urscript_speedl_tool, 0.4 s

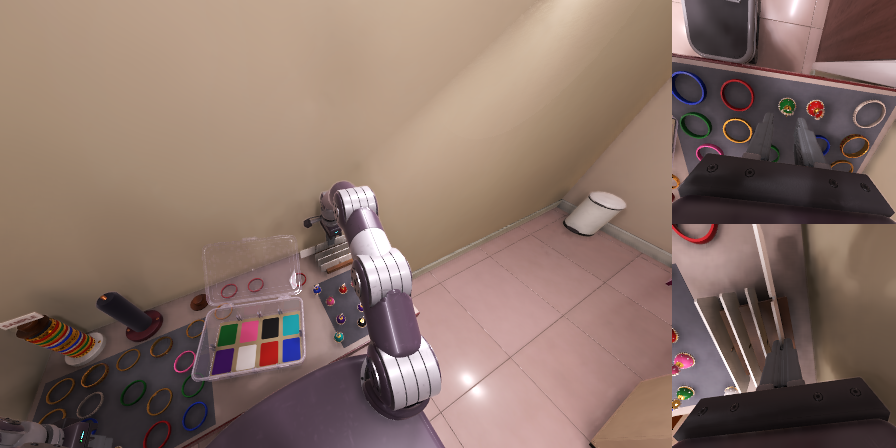R -22 700 615, -3 100 5, -45 -6 89, 2. L -519 688 1, 1 100 0, -91 1 -42, 31. Base. Camera 1615, 0 70 72, 100 0 0

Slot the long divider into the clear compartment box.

speedl(in_tool([-0.095, -0.012, -0.111, 0.00, 0.00, 0.00]), a=5) # right
rq_move(254) # right
speedl(in_tool([0.001, 0.001, 0.000, 0.00, 0.00, 0.00]), a=5) # left
rq_move(172) # left
set_base([0.000, 0.000, 0.000])
